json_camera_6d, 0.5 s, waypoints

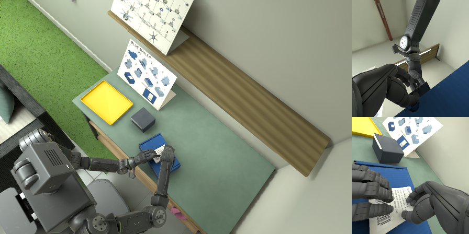R -69 224 1456, -20 50 84, 27 -80 54, 20, tips 13 23 104, 17 55 105, 3 55 105, -10 56 102, -23 57 92. L -128 238 1426, 86 -14 48, -37 48 79, 26, tips 14 -24 103, 18 -62 105, 4 -62 105, -10 -62 102, -23 -64 92. Base. Camera 1505, 12 -42 -90
{"right": {"position": [-0.069, 0.224, 1.456], "rotation": [-0.941, -0.338, -0.027, 0.271, -0.797, 0.540], "gripper": 0.020, "thumb": [0.013, 0.023, 0.104], "index": [0.017, 0.055, 0.105], "middle": [0.003, 0.055, 0.105], "ring": [-0.010, 0.056, 0.102], "little": [-0.023, 0.057, 0.092]}, "left": {"position": [-0.128, 0.238, 1.426], "rotation": [0.343, 0.865, -0.367, -0.367, 0.483, 0.795], "gripper": 0.026, "thumb": [0.014, -0.024, 0.103], "index": [0.018, -0.062, 0.105], "middle": [0.004, -0.062, 0.105], "ring": [-0.010, -0.062, 0.102], "little": [-0.023, -0.064, 0.092]}, "base": [0.000, 0.000, 0.000]}

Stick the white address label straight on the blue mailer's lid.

{"right": {"position": [-0.069, 0.227, 1.459], "rotation": [-0.940, -0.340, -0.029, 0.269, -0.793, 0.547], "gripper": 0.025, "thumb": [0.013, 0.023, 0.105], "index": [0.018, 0.059, 0.106], "middle": [0.003, 0.062, 0.108], "ring": [-0.010, 0.056, 0.103], "little": [-0.023, 0.057, 0.092]}, "left": {"position": [-0.129, 0.238, 1.428], "rotation": [0.339, 0.867, -0.366, -0.372, 0.481, 0.794], "gripper": 0.056, "thumb": [0.011, 0.005, 0.102], "index": [0.018, -0.062, 0.105], "middle": [0.004, -0.063, 0.106], "ring": [-0.010, -0.062, 0.102], "little": [-0.023, -0.065, 0.092]}, "base": [0.000, 0.000, 0.000]}
